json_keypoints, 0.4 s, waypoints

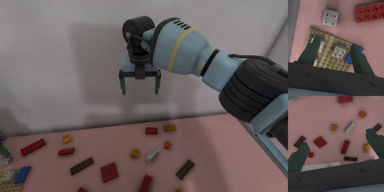R 594 -4 313, 0 0 -100, 0 -100 0, 110. L 475 571 85, 1 0 -100, 29 -96 0, 58. Base. Camera 175 -3 633, 77 -3 -63, -3 -100 0
{"right": {"points": [594.5, -4.0, 433.5, 594.0, 61.0, 313.4, 593.9, -69.0, 313.5]}, "left": {"points": [473.7, 571.1, 205.4, 485.7, 533.8, 85.5, 463.5, 608.1, 85.3]}, "base": [0.0, 0.0, 0.000]}

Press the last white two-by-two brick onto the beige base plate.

{"right": {"points": [594.5, -3.7, 433.4, 593.9, 61.2, 313.4, 593.9, -68.8, 313.5]}, "left": {"points": [497.5, 604.3, 178.2, 512.4, 567.5, 58.5, 485.8, 640.3, 57.9]}, "base": [0.0, 0.1, 0.000]}
